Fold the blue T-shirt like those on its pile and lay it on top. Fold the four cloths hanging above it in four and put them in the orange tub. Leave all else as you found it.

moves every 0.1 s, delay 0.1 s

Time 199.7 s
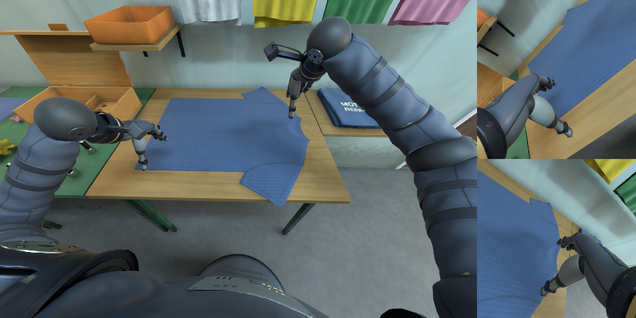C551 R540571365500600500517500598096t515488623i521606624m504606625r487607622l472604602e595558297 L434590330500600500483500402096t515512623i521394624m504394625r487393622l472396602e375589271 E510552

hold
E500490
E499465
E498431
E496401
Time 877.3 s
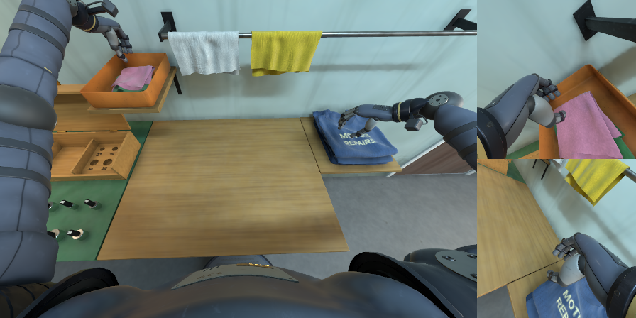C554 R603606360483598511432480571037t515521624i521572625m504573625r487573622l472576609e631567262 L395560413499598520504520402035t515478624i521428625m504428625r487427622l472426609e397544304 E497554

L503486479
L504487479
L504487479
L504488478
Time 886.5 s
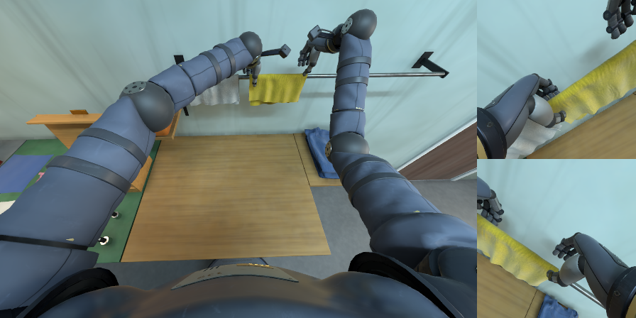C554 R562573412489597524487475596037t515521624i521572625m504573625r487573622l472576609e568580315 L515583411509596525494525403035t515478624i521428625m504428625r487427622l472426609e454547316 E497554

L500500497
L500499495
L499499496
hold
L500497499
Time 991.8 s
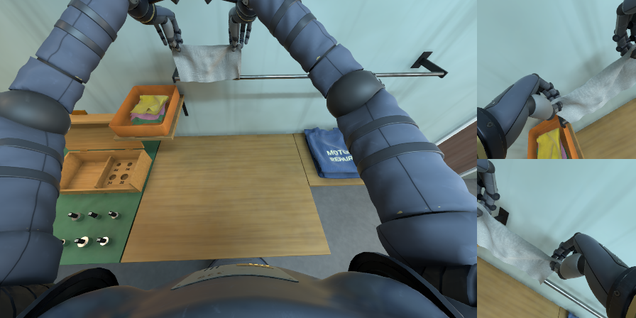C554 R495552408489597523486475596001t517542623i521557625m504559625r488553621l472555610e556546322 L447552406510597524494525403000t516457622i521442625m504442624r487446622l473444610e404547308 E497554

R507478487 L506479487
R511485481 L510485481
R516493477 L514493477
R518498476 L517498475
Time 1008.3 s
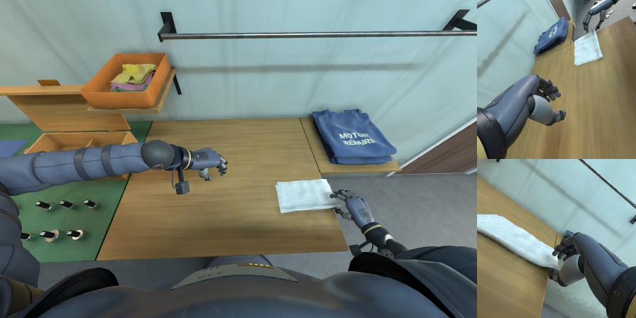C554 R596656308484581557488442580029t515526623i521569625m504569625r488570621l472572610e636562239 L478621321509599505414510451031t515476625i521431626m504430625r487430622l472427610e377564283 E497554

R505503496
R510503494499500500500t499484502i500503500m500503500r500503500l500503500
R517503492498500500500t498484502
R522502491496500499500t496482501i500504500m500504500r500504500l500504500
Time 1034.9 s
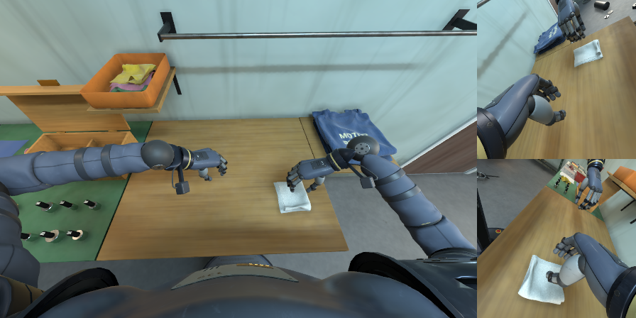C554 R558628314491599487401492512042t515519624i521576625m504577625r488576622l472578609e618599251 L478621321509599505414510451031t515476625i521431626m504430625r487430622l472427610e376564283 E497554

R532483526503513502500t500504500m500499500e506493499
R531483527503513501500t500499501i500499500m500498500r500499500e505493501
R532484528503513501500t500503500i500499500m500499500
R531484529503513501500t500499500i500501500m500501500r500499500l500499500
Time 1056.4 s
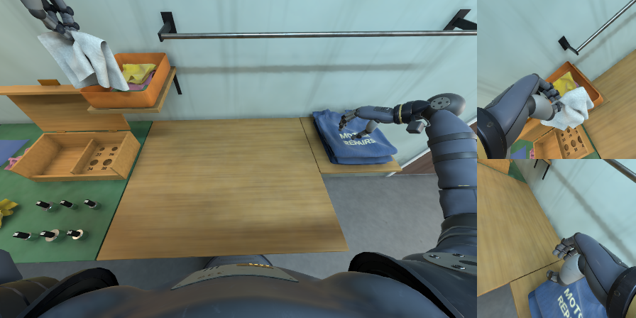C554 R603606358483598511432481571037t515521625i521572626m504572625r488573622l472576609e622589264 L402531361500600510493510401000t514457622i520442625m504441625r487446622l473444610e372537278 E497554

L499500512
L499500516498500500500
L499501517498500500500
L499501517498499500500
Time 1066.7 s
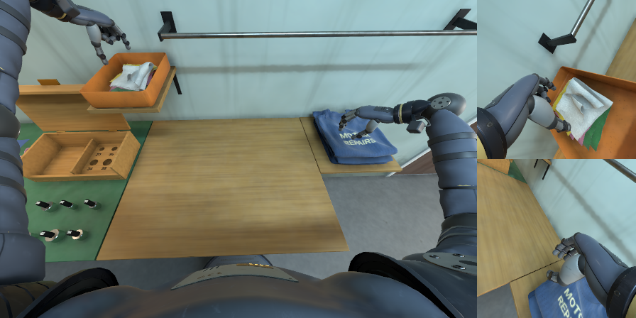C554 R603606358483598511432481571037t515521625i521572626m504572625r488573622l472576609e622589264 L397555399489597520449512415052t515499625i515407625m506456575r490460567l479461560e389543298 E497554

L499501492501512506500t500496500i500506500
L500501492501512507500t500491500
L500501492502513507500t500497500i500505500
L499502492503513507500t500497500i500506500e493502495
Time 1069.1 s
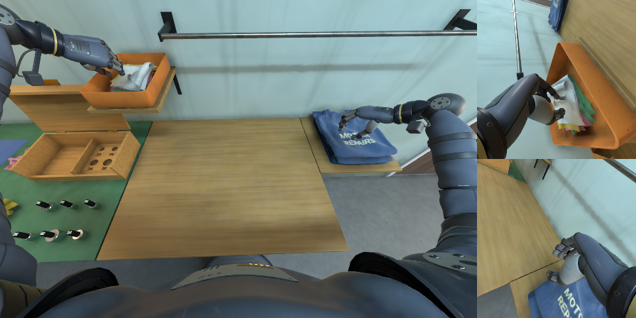C554 R603606358483598511432481571037t515521625i521572626m504572625r488573622l472576609e622589264 L394565387486576563401495484012t515472624i516434625m506456574r490460566l478461559e376556284 E497554

L500505500503500501500
L500507500504499501500
L500508501504499500500t500497500i500501500
L500508501504499500500t500493498i500505499m500500498r500500499l501500499
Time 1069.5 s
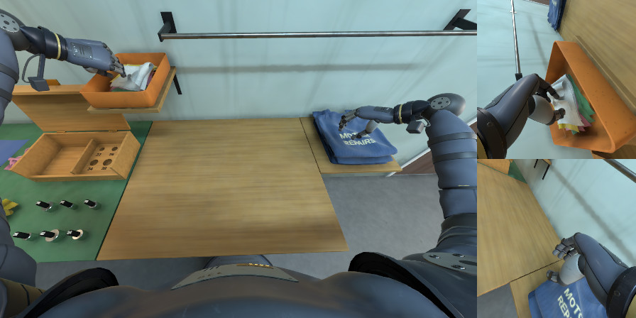C554 R603606358483598511432481571037t515521625i521572626m504572625r488573622l472576609e622589264 L394567387484573566402494483012t515473624i515434625m506456574r490460566l478461559e374558282 E497554

L500507502504499501500t500498500i500501500m500501500r500500501l501500500
L501507503503499501500t500502500r500500501
L501506505m500500501l500500501
L501505506
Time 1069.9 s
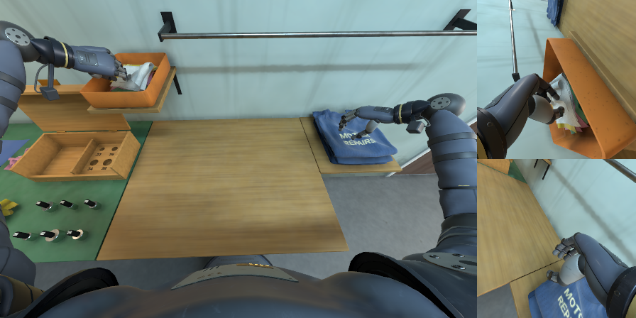C554 R603606358483598511432481571037t515521625i521572626m504572625r488573622l472576609e622589264 L394570388483570570402495481008t515470624i516436625m506457574r490460566l479461559e373560280 E497554

L501505507i499499500
L500503507
L501501507
L500500507
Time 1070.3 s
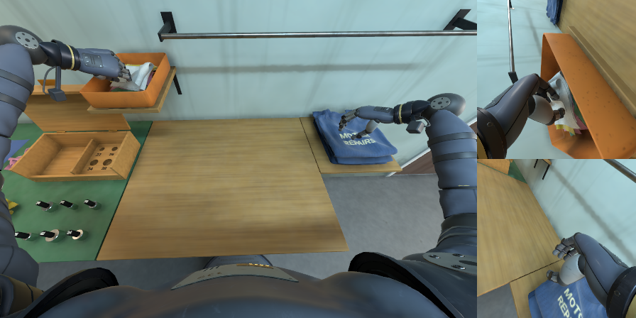C554 R603606358483598511432481571037t515521625i521572626m504572625r488573622l472576609e622589264 L395572391483570570402495481011t515472624i515435625m506456574r490460566l479461560e375561282 E497554

L500500507
L500500507
L500500506e502495503
L500499504e501496501
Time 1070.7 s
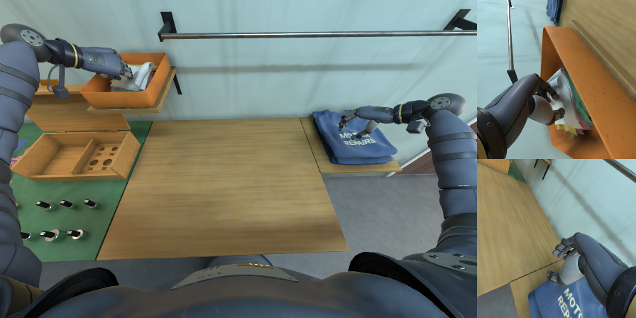C554 R603606358483598511432481571037t515521625i521572626m504572625r488573622l472576609e622589264 L395573395483570570402495481011t515472624i515435625m506456574r490460566l479461560e377560285 E497554

L500499502
hold
hold
hold
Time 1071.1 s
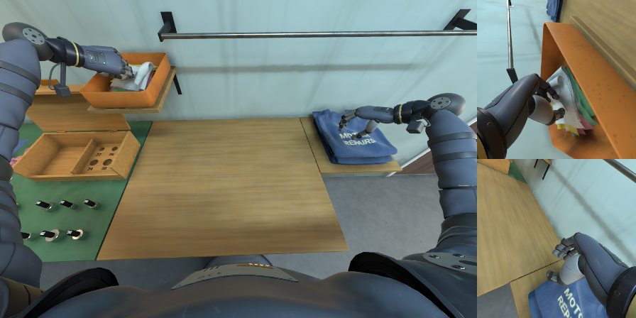C554 R603606358483598511432481571037t515521625i521572626m504572625r488573622l472576609e622589264 L395572395483570570402495481011t515472624i515435625m506456574r490460566l479461560e378560286 E497554

L500500500t500498500i500501500
L499500501t501494499i501505499m500500498r500500498l500500498
L499501502t500496500i500504500m499500500r499500500l500501500
L499500502t500497501l500500501
L499500502t499498501i500502501m500500501r500500501l500500501
Lt499497500i500503500
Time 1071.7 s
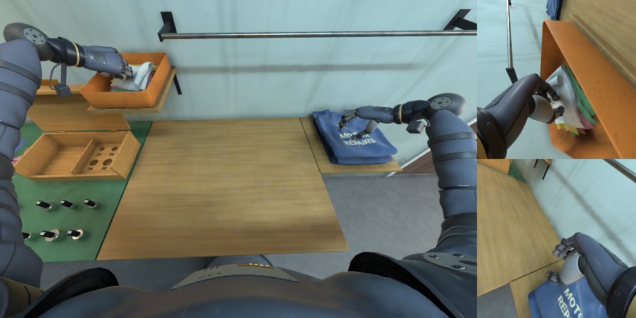C554 R603606358483598511432481571037t515521625i521572626m504572625r488573622l472576609e622589264 L394573396483570570402495481005t515468624i515438625m506457574r490460566l479461559e378560286 E497554

Lt500496499i501504499r500500499
Lt500496500i500503500r500499500
L499500501t500498500i500502500
Lt501494498i501505498m500500498r500500498l501500498
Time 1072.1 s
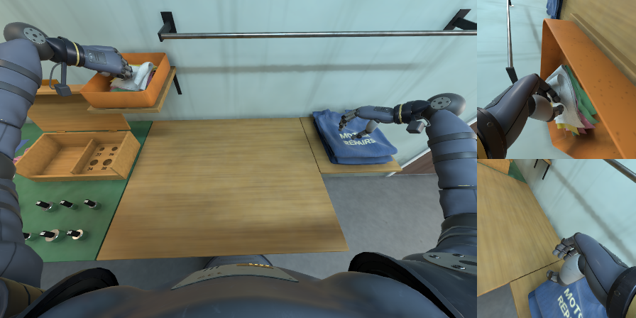C554 R603606358483598511432481571037t515521625i521572626m504572625r488573622l472576609e622589264 L394573397483570570402495481000t515464624i516442625m506456574r490460566l478461560e378559287 E497554

Lt500499500i500501500m500500501r500501500l501500500
Lt500496499i500503499m500500499r500500499l500500499
Lt501494498i501505498m500500497r500500497l500500498
L501499500t501494498i501506498l501500497
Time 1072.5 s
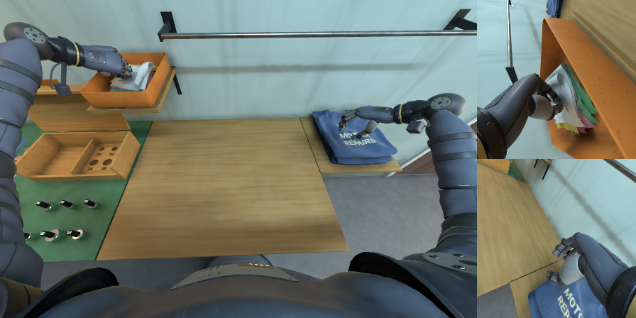C554 R603606358483598511432481571037t515521625i521572626m504572625r488573622l472576609e622589264 L394573397483570570402495481000t515460623i516445624m506456573r490460564l479461558e379559287 E497554

Lm500500497r500500497l501499497
Lm500500497r500500497l501499498
Lm500500497l500500498
Lm500500497r500500497l500500498
Lm500500497l500500498
Lm500500497r500499497l500499498
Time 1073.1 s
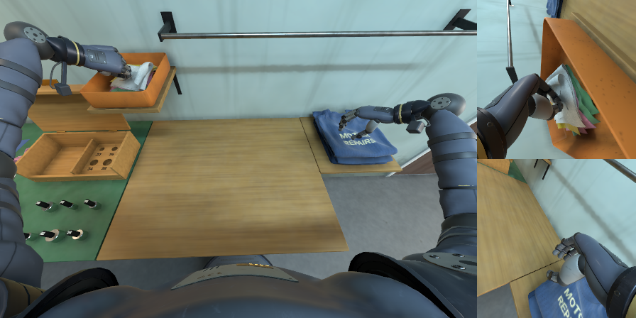C554 R603606358483598511432481571037t515521625i521572626m504572625r488573622l472576609e622589264 L394572397483570570402495481000t516459623i517446624m506456566r490460559l479460553e379559287 E497554

Lm500500497l500499498
Lm500500497
Lm500499498r500499499l500499499
L499500499
L498500498r499499499
L497499498r499499499
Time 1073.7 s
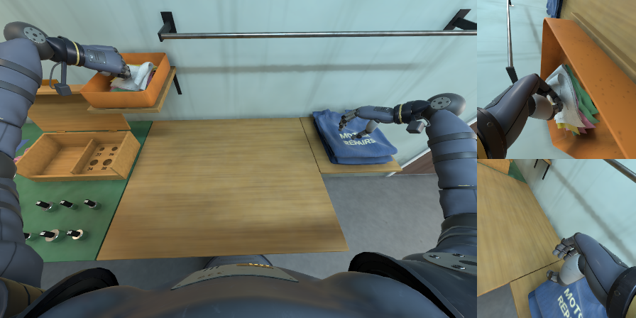C554 R603606358483598511432481571037t515521625i521572626m504572625r488573622l472576609e622589264 L394572397483570570402495481000t516459623i517446624m507455563r490458557l478459551e378559287 E497554

L495498497
L494498496r500499499
L494499496
L495500497
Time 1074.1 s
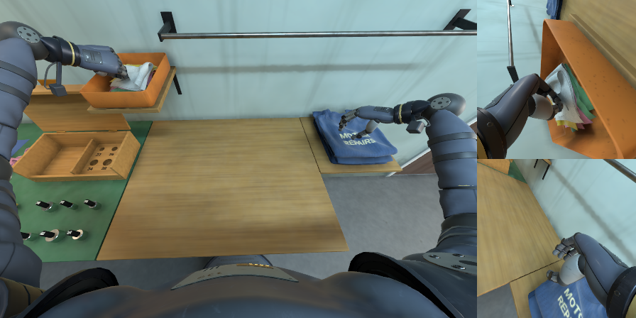C554 R603606358483598511432481571037t515521625i521572626m504572625r488573622l472576609e622589264 L392572395483570570402495481000t516459623i517446624m507455563r490457556l478458551e377559286 E497554

L494501497
L494501497
L495501497
L496501497
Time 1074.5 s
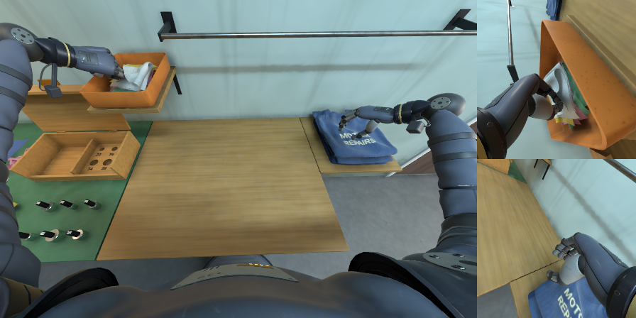C554 R603606358483598511432481571037t515521625i521572626m504572625r488573622l472576609e622589264 L390572394483570570402495481000t516459623i517446624m507455563r490457556l478458551e377559285 E497554

L497501498
L499501499
hold
hold
hold
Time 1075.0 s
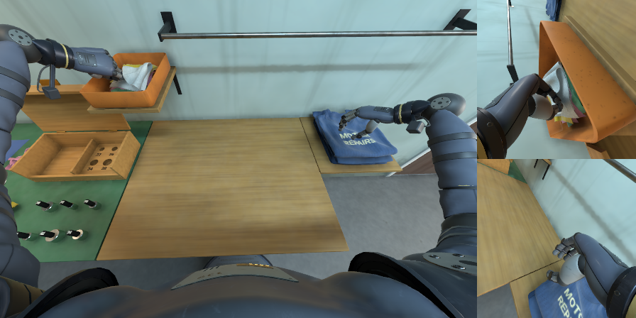C554 R603606358483598511432481571037t515521625i521572626m504572625r488573622l472576609e622589264 L389573393483570570402495481000t516459623i517446624m507455563r490457556l478458551e376560284 E497554

L499500499
L498501499
L497501499
L497501498
L497501498
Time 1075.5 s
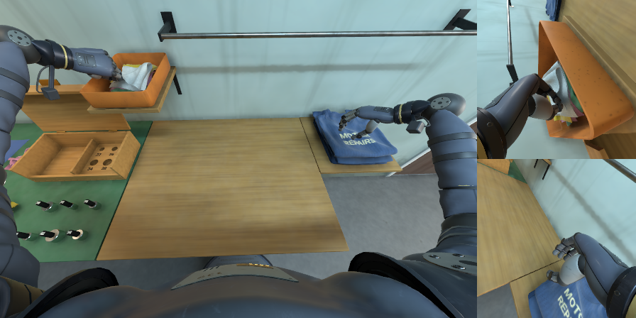C554 R603606358483598511432481571037t515521625i521572626m504572625r488573622l472576609e622589264 L388573393483570570402495481000t516459623i517446624m507455563r490457556l478458551e376560284 E497554

L497501499
hold
L499500499
hold
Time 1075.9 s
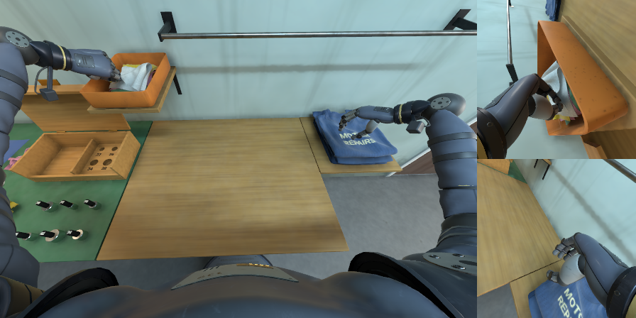C554 R603606358483598511432481571037t515521625i521572626m504572625r488573622l472576609e622589264 L387574393483570570402495481000t516459623i517446624m507455563r490457556l478458551e376560283 E497554

hold
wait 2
L498500500r500500501
L496500499t500500499i500499500m500500502r500502502l500500501
L496499498t499506501i499495501m500501508r500502505l501502505
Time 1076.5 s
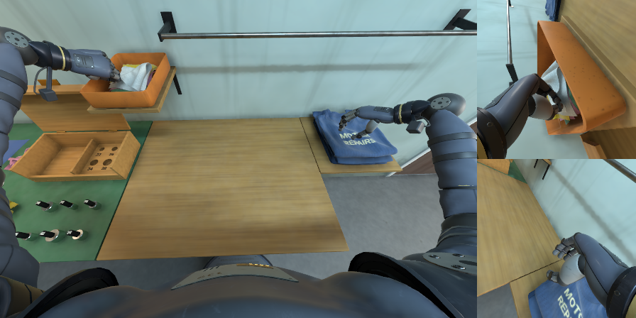C554 R603606358483598511432481571037t515521625i521572626m504572625r488573622l472576609e622589264 L386574392483570570402495481000t516460623i517446624m507455563r490458557l478458551e375560283 E497554

L495500497t499508501i499493501m500501509r500502509l501503506
L495500495t500510501i499491501l501502506
L495500493t500506501i499495501m500501504
L496499491t500505500i499495500m500500502
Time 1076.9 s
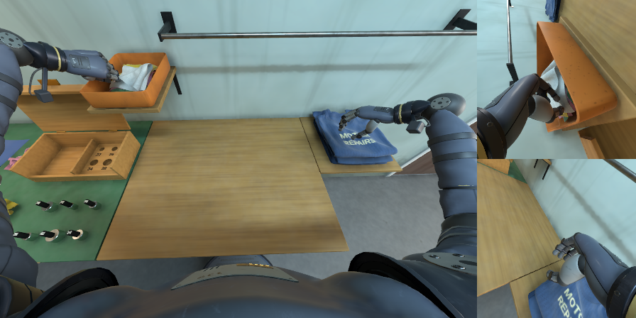C554 R603606358483598511432481571037t515521625i521572626m504572625r488573622l472576609e622589264 L384573391483570570402495481006t515468624i516438625m507456572r490460565l479461558e375560282 E497554

L497500490t500504500r500500501l500500501
L498499489t500504500i500496500
L499498490t500503500
L499494490t500502500
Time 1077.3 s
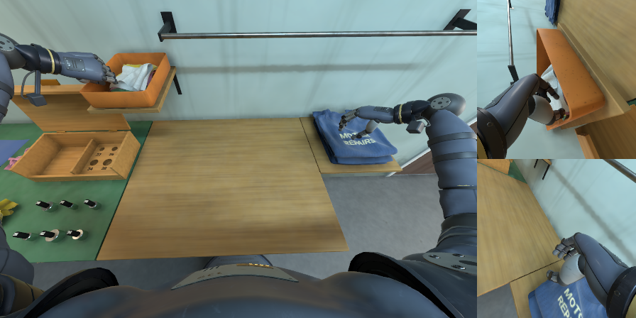C554 R603606358483598511432481571037t515521625i521572626m504572625r488573622l472576609e622589264 L383573387483570570402495481013t515473624i515434625m507456574r490460566l479461559e372561278 E497554

L501491491
L502487492i500499500
L503484494
L504482496
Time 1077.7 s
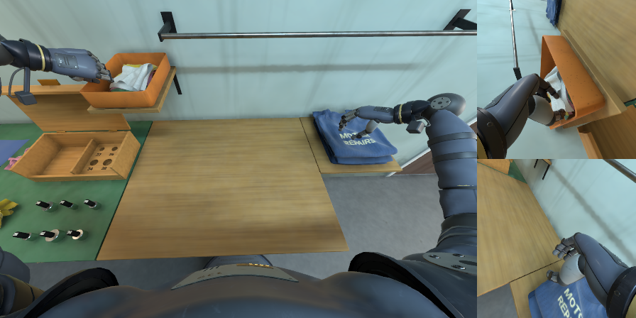C554 R603606358483598511432481571037t515521625i521572626m504572625r488573622l472576609e622589264 L384568383483570570402495481015t515474624i515432626m507456574r490460566l479461559e370559275 E497554

L505482497
L504489498
hold
L500500500
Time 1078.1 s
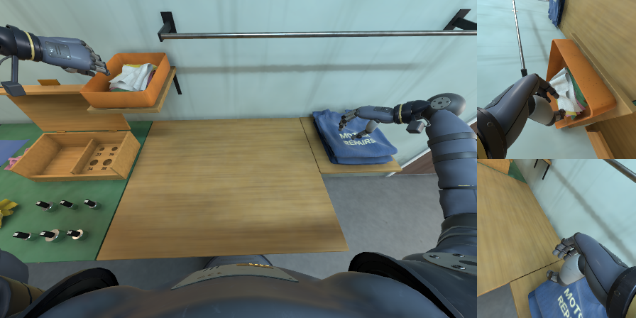C554 R603606358483598511432481571037t515521625i521572626m504572625r488573622l472576609e622589264 L385563382483570570402495481015t515474624i515432626m507456574r490460566l479461559e370557275 E497554

hold
Rt500499500i500501500m500501500r500501500 Lt500502500i500498500
R500499498 L501497500499498499500
R500499496t500497500i500503500m500504500r500503500l501503500 L502494499497495499500t500504500i500496500
R499498495m500503500 L503491498495493498500
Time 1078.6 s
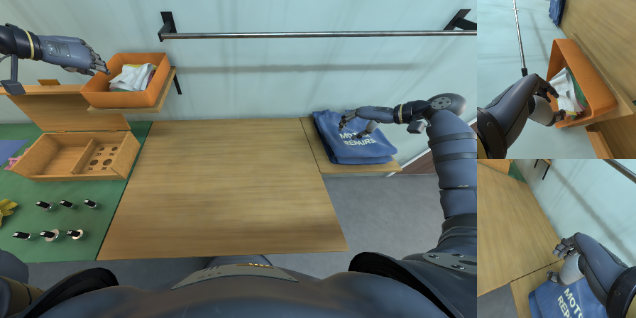C554 R603606358483598511432481571038t515520625i521573626m504573625r488574622l472576609e622589264 L385562382482571568402495479017t515476624i515430626m507456574r490460566l479461559e370557275 E497554

R499498494500501500500t500497500i500503500m500503500r500503500l500503500 L504488497494491498500t500503500i499497500
R499497493t500497500i500503500m500503500r500503500l500503500 L505487496494490497500t500504500i499496500e500488502
R499498492500501501500t500497500i500503500m500503500r500503500l500503500 L505488496494490497500i500497500
R499498492t500496500i500504500m500504500r500504500l500504500 L504488495494490496500t500505500i500495500
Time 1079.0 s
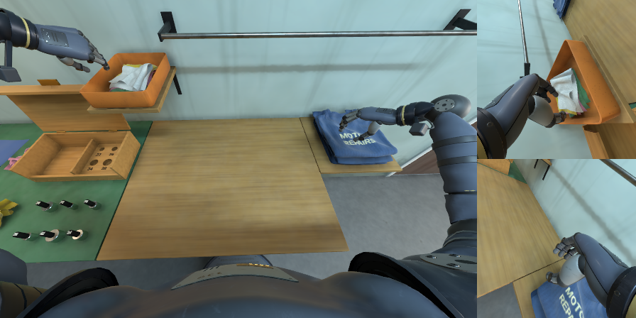C554 R602605355483598511432481571046t515517625i521577626m504578625r488578622l472580610e623589261 L387558380476577559406496467024t515480624i515426626m507456574r490460566l479461559e371554277 E497554

R499498492 L506488496494490496500t500503500i500497500
R498498493t500495500i500505500m500504500r500504500l500504500 L506489495494490496500t500506500i500495500
R498497493500501500500i500503500 L506490495495491496500t500503500i500497500
R498497492t500495500i500505500m500505500r500505500l501503500 L506490495495491496500t500506500i500494500
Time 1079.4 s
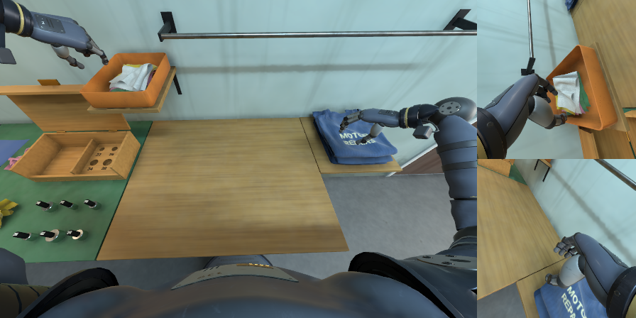C554 R601604351483598511433480572056t515511625i521582626m504582625r488583622l472585610e624589257 L389553377473584547412498452033t514486624i515420626m507456574r490460566l479461559e371549278 E497554

R499497491l500503500 L506490494495490495500t500503500i500497500
R499498492500501500500t501495500i500505500m500505500r500505500l500502500 L507490494495490495500t500506500i500494500
R499498492l500504499 L507491494495490495500i500497500
R498498492t500495500i500505500m500505500r500505500l500505498 L507492493495490494500t501506500i500494500
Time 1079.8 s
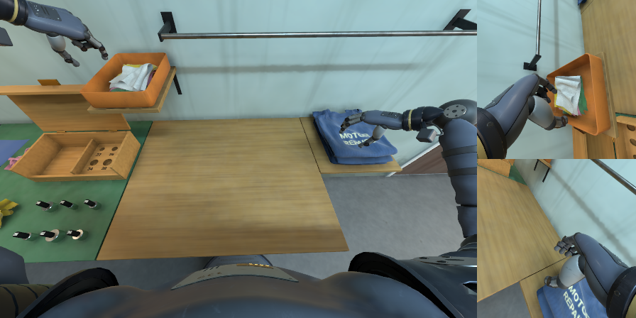C554 R601603348483598512434480573066t515506625i521588626m504588625r488588622l472589609e625589253 L392549375473589536421500439041t514491624i515415626m507456574r490460566l479461559e372547280 E497554

R498498492t500496500i500504500m500504500r500504500 L507492492496490494500
R498498492500501500500t500495500i500505500m500505500r500505500l500504498 L508492492496490494500t500506500i500494500
R498498492t500495500i500504500m500504500r500504500l499505498 L508492492496490493500
R498498492t500495500i500504500m500504500r500504500l499507497 L509492492496490493500t500506500i500495500
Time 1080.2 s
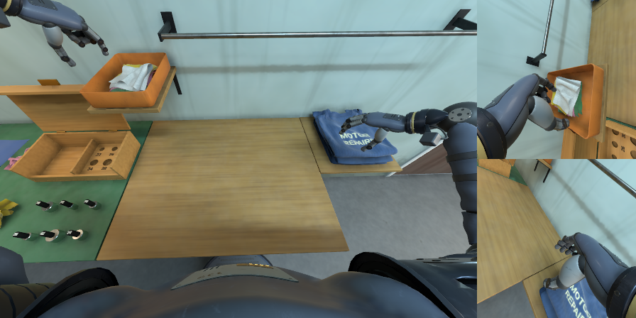C554 R600602344483598512435480573077t515501625i521593626m504593625r487594622l473591608e625589250 L396545371477594527431504428050t515498624i515408626m507456574r490460566l479461559e373545280 E497554

R498498492500501501500t500495500i500504500m500504500r500504500l499507497 L510492491496490493500t500505500i500496500
R498497492t500496500i500504500m500504500r500504500l499507497 L511493490496490492500t500505500i500495500
R499498492500501500500t500496500i500505500m500505500r500505500l499507497 L510493490496489492500t500504500i500496500
R498498492t500497500m500504500r500504500 L510493489497489492500t500504500i500496500
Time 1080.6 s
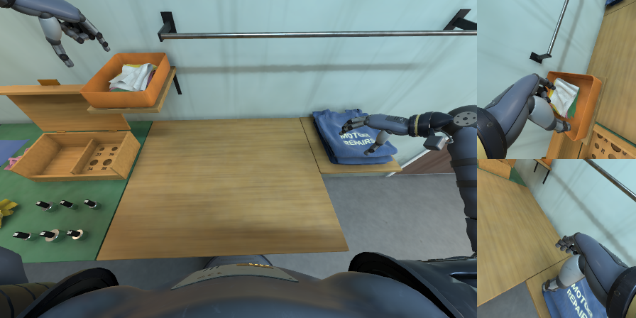C554 R599601341483598512436479574087t515496625i521598626m504597625r487598622l472596606e625590248 L400543367483597519442506419058t515503624i515403626m507456574r490460566l479461559e373544280 E497554

R498498491499501500500t500496499i500504499m500505500r500505500l500505498 L511493489497490491500t500505500i500496499
R498498491t500497499m500504500 L511494488497490491500t500504499i500496499
R498498492500501500500t500496499i500504499m500504500r500504500l500504498 L511494488497489491500t501504499i501496499
R498498493m500503500r500503500 L510495489498490492500
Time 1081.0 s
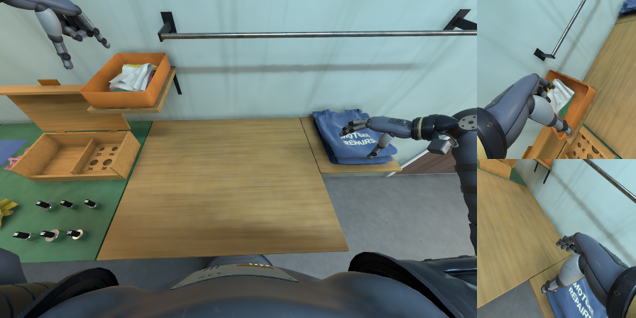C554 R599601338483598512437480575096t515491624i521603625m504603625r487603622l472601604e625591245 L405540362493599513457509410067t515509624i515399625m507456574r490460566l479461559e372544279 E497554

R498498493 L509496491498492493500t500503500i500496499
R499498495t500499500i500501500m500502500r500502500 L507498493498494494500t500502499i500498499
R499499497t500499500 L505498495499496496500
L503499497500498498500
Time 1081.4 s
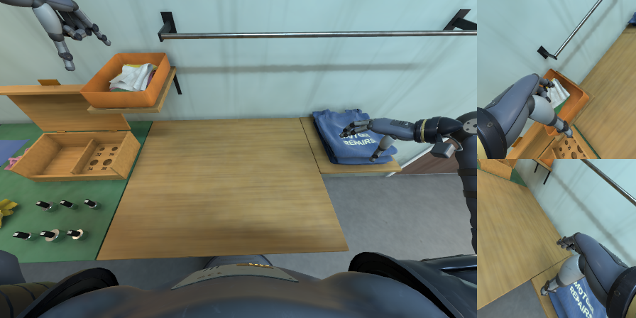C554 R598600335483598512437480575096t515488623i521605625m504606625r487607622l472604602e624592242 L409539358502599510469510406070t515512623i515398625m507456574r490460566l479461559e371544277 E497554

hold
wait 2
R500500500500501500500
hold
R500500499500500500500
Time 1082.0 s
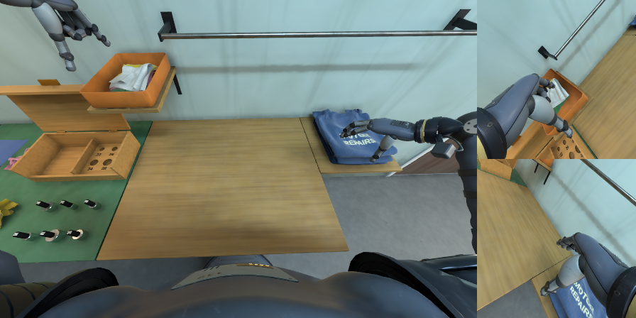C554 R598600335483598512438480576096t515488623i521605625m504606625r487607622l472604602e624592242 L409538358503599510469510405070t515512623i515398625m507456574r490460566l479461559e371544277 E497554

hold
hold
hold
hold
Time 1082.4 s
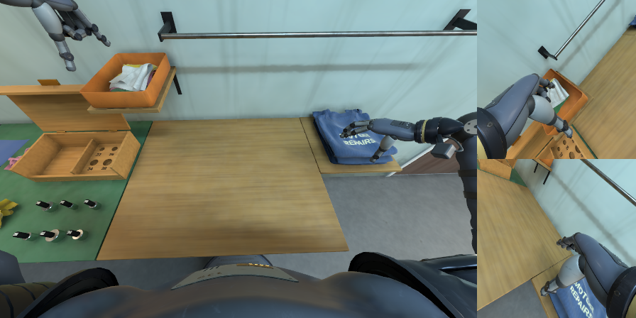C554 R598600335483598512438480576096t515488623i521605625m504606625r487607622l472604602e624592242 L409538358503599510469510405070t515512623i515398625m507456574r490460566l479461559e371544277 E497554

hold
hold
hold
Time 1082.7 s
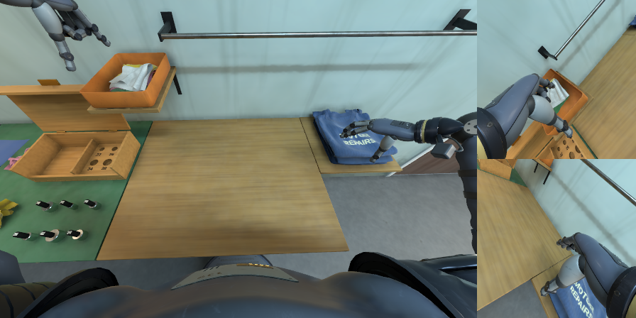C554 R598600335483598512438480576096t515488623i521605625m504606625r487607622l472604602e624592242 L409538358503599510469510405070t515512623i515398625m507456574r490460566l479461559e371544277 E497554

hold
hold
hold
hold
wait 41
done
